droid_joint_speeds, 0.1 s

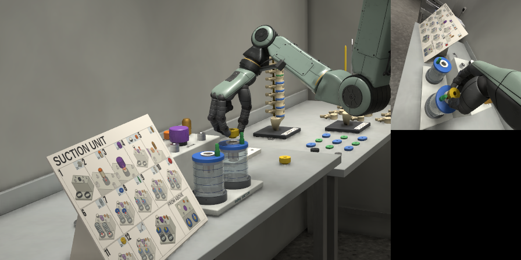R joints 29 6 110 35 -101 -60, 509 -98 181, 0 0 -100, 73 68 0, 25, tips 19 33 148, 31 77 150, 8 78 149, -13 52 67. Torso joints 779. Base. Camera -27 1564 568, 35 -91 -22, -93 -35 -4

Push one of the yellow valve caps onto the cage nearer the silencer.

[0.03, 0.00, -0.07, 0.04, 0.04, -0.04, 0.91, 0.000, 0.000, 0.000, 0.000, 0.000, 0.000, 0.000, 0.000, 0.000, 0.000, 0.000, 0.000, 0.000, 0.000, 0.000, 0.00]
